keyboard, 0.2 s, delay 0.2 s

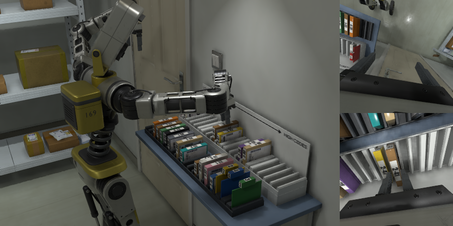R 222 783 1629, 13 99 7, -45 0 89, 25. L -203 545 2041, 0 100 0, -56 0 83, 110. Base. Camera 941, -1 41 91, 100 3 0

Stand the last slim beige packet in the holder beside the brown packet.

R> a23 r8 s9
